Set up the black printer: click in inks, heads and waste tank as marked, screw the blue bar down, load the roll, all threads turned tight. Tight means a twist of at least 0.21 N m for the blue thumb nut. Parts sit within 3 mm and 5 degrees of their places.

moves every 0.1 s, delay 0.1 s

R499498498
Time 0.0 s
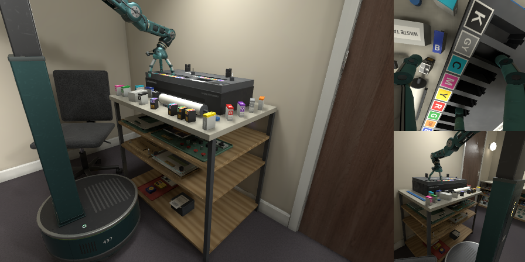C522 R444546594502600502578497562148t500416653i572542653m427542653e413464560

R499497500e500497500
R500492501e500492500
R500488502e500487500
R500488501e500487500
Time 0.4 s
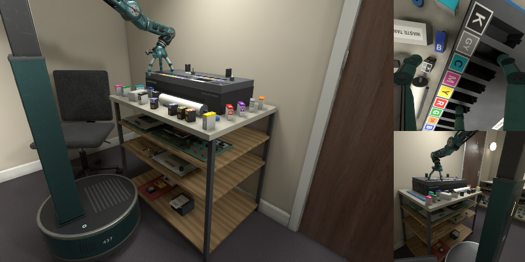C522 R444543594502600502578497563148t500416653i574543652m427542653e413462560

Ri501500500e500492500
R500498499i499499501
Ri498499501
hold
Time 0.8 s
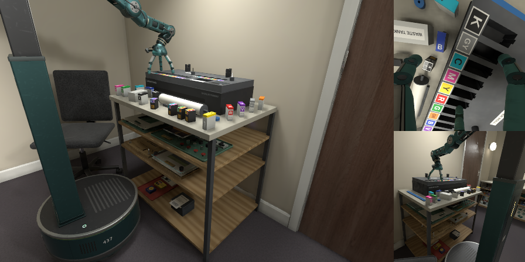C522 R444541594502600502578497563148t500416653i574543652m427542653e414459560

hold
R508495510504503495500t500503500i497498500m503498500
R514491517507508492500t500509500i492495500m507496500
R509489514503517493500t500512500i490494500m510494500
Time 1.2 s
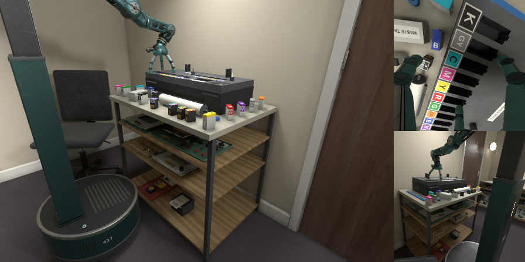C522 R448539599510599507582488556139t500422653i567539653m433539653e412462559

R501490507497526497500t500510500i491495500m509495500
R496491505494531498500t500507500i491495500m509495500
R497492506494534496500t500505500i491495500m509495500
R499491508495534494500t500505500i491495500m509495500
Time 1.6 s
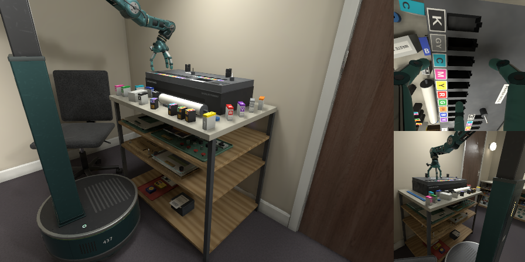C522 R447536600514599495597487522118t500431653i558533653m443533653e412461560

R499489508497535492500t500506500i491495500m509495500
R498485506499534490500t500507500i491495500m510495500
R495482502501534489500t500508500i490494500m510494500
R493477499503533487500t500508500i490494500m510494500
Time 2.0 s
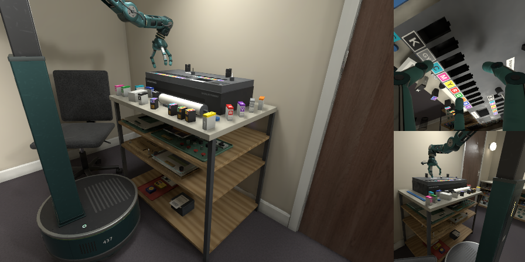C522 R447530603522596484593475474095t500440653i547527653m454527653e407468558

R490474495504532486500t500508500i490494500m510494500
R486469492506532485500t500508500i490494500m510494500
R484466489508531484500t500508500i489494500m511494500
R483464486509531483500t500510500i495497500m505497500
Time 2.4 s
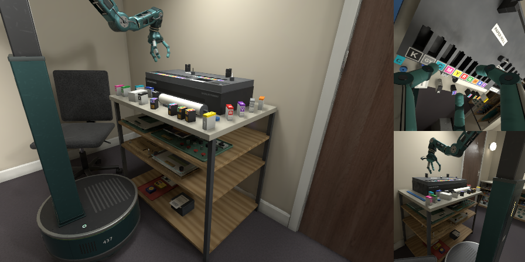C522 R442517600533592479565461435070t500450653i535520653m466520653e396480551

R482463485510530483500t500512500i495497500m505497500
R481462484511530483500t500512500
R481462482512530484500t500505499i491495498m508495498
R481462481513529484500t500517494i477487490m522487490
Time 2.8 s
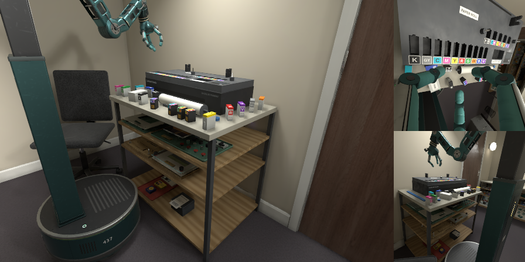C522 R434502593545586476521463409052t500463653i529517653m471517653e386486547

R481463481514528485500t500503499i498499499m502499499
R481464482515526486500t500500501i507504502m493504502
R482466482515524488500
R485470484513521490500i507504502m493504502
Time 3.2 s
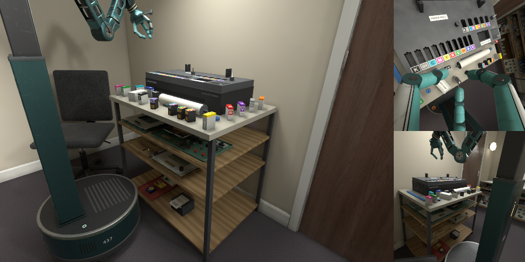C522 R426487586553581475480484403047t500467652i527515652m473515652e378489545

R487475486511518493500
R492485492506511496500
hold
hold
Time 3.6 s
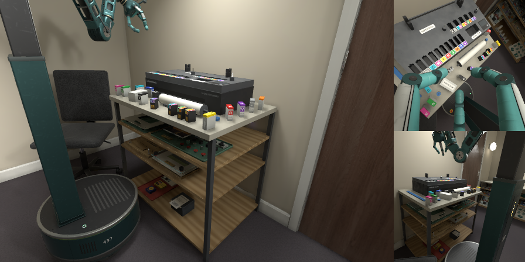C522 R422480582554580475463496407051t500466652i529517652m471517652e375489547

hold
hold
hold
R492512502499497503500
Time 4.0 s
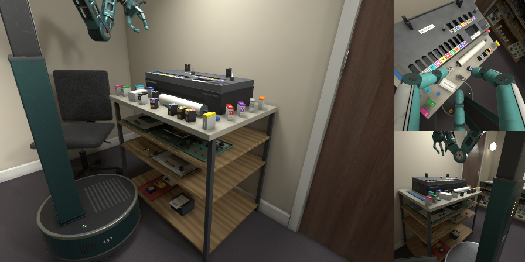C522 R423480582554580474463495407051t500466652i529517652m471517652e375489547

R484526505498493506500
R476539508498489509500
R470545510498487512500
R466550510498486514500
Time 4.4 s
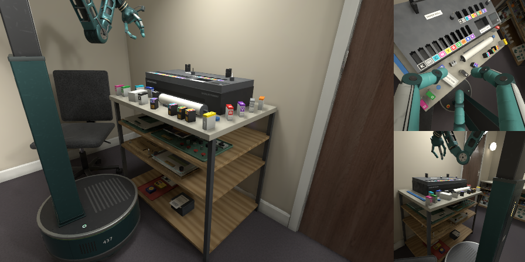C522 R411497586546587480480488403051t500466652i529517652m471517652e371493539

R465553509498486515500t500502500i498499500m502499500
R464554509499486515500t500504499i495497498m505497498
R463553510500486515500t500518494i478487491m522487491
R463553510501486515500t500502500i498499500m502499500
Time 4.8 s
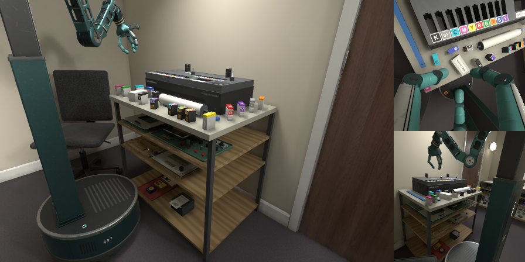C522 R398517590532593485500485401036t500473651i522513650m478513650e368496528

R463553509502487515500t500511497i487492495m513492495
R463552509504488514500t500493503i509505504m491505504
R464550508504490514500
R467547507504492513500m490506504
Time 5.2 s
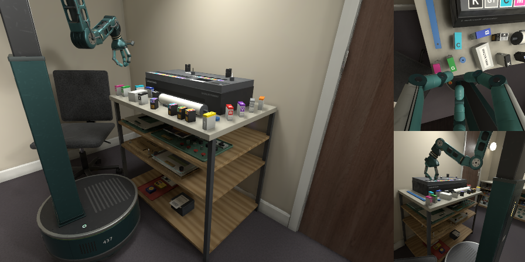C522 R382538595515599493519490402034t500473651i521512651m479512651e365498519

R470543507505493511500
R475537506505495509500i502501501
R481532504503497507500
R489527503502498504500
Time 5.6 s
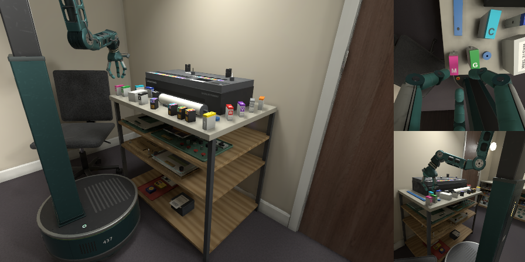C522 R371555597502600499527498404042t500471652i525515652m474515652e364498516

R496522502
R500513501
R500504500
R500500500
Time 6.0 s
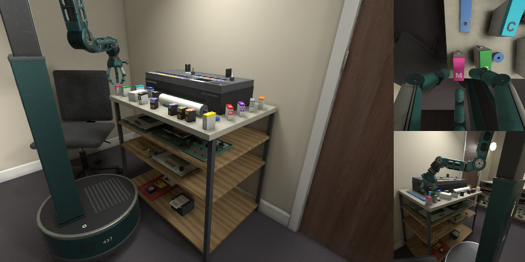C522 R370561598501600500528499404043t500471652i526515653m474515652e364498516

hold
R500501500
R499505499
R499510499501501501500
R499514499
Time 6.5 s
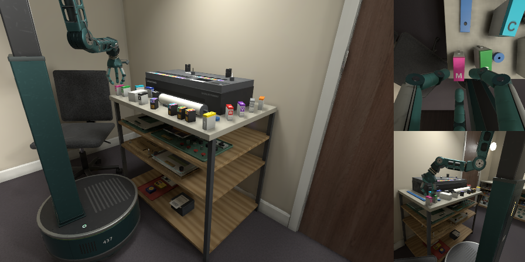C522 R370562598501600500528500404043t500471652i526515653m474515652e364498516

R500515500
R500511500
R500506500
R500503500
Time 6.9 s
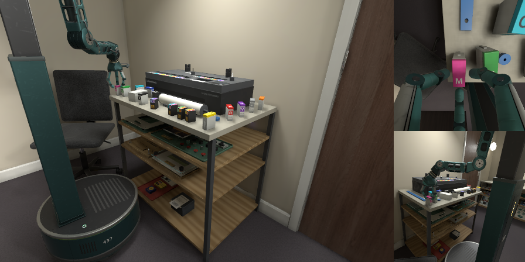C522 R370567598500600501527501404043t500471652i526515653m474515652e364498516

hold
hold
Rt500502500i497498500m502499500
Rt500504500i495497500m504498500
Rt500504500
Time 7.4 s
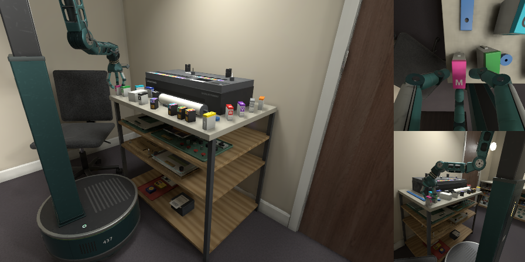C522 R370568598500600501527501404040t500472652i524514653m475514652e364498516

Rt500504500i495497500m504498500
Rt500504500i495497500m504498500
Rt500504500i495497500m504498500
Rt500504500i495497500m504498500
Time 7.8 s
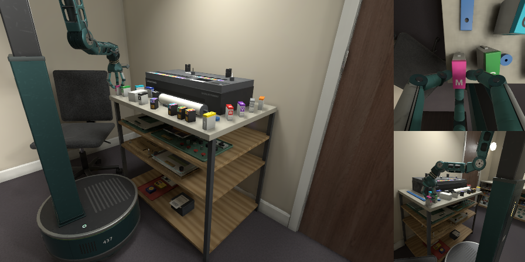C522 R370568598500600501527501404028t500477652i518511653m480511652e364498516

Rt500499500i500500499m504498500
Ri500500499m502499500
R500500500t500507497i490494495m507496496
Rt500514495i483490492m514492492
hold
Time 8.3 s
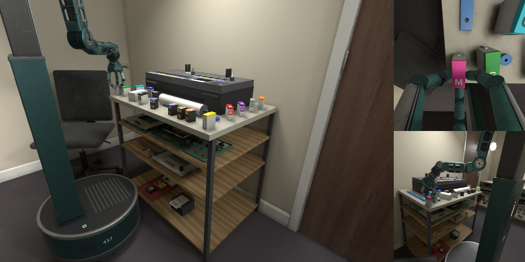C522 R370568597500600501527501404024t500478652i517510652m483510652e364498516

R500499500
R500494500
R500487500m512493494
R500478500i484491492
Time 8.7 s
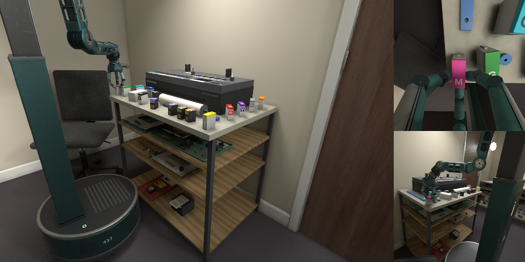C522 R370566597500600501527501404023t500478652i517510652m484509651e364498516

R500472500
R500480500t500513494i482490490m513492493
R500492500t500515493i481489489m515491492
Rt500517492i479488487m517490490
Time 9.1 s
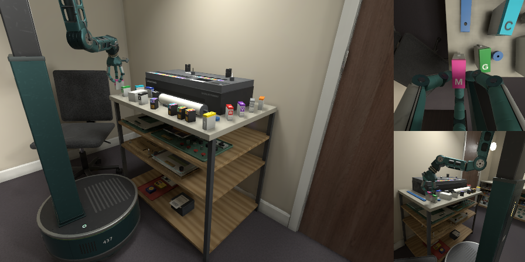C522 R369558597500600501527501404023t500478652i516509652m484509651e364498515

Rm517490491
R500497500
R500484500m516491491
R504469500
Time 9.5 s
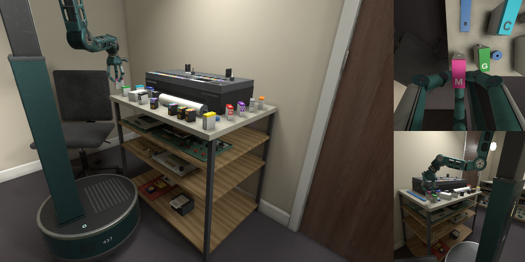C522 R370554598500600501527501404022t500479652i516509652m485509651e364498515

R519462500
R536462499501501499500
R550465499502502499500
R558468498503502499500
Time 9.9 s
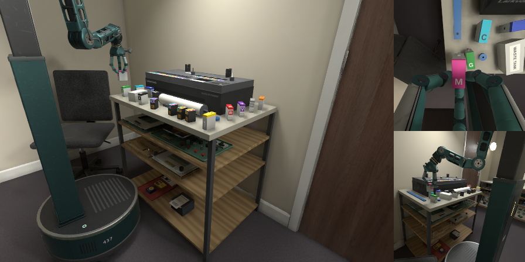C522 R382540597501600503526502403022t500479652i516509652m485509651e366498517

R562471498503501499500
R561472498504500499500
R562474498504500499500
R563477498504500498500
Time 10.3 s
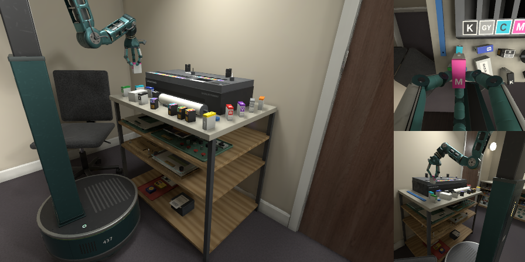C522 R408528595501600509525508403022t500479652i516509652m485509651e375496524

R564482499504499498500
R564486500504499498500
R560488501503499499500
R553492501503499499500
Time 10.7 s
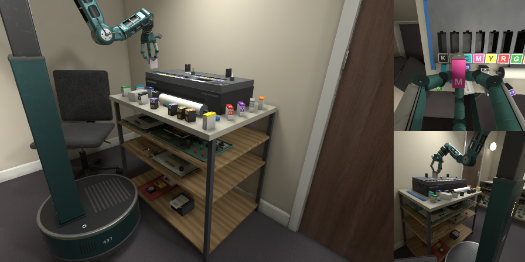C522 R434522594503599514526513404022t500479652i516509652m485509651e390492530

R542501501
R531511500502500498500
R516518500
R505519500i479487487m515491492
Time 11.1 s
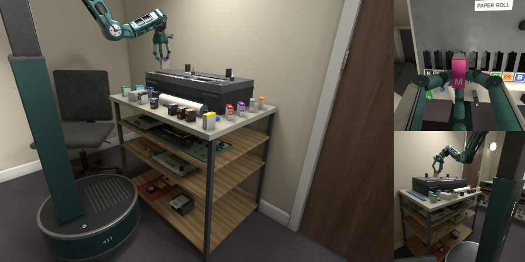C522 R448525594505599517527515405022t500479652i516509652m485509651e397488532

R500513500
hold
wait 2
R499501499
R499503499501500501500
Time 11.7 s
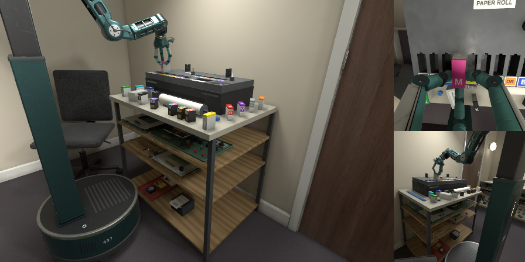C522 R448529594505598517527515405022t500479652i516509652m485509651e397489531

R499504499
R499504500500500501500
R500503499
hold
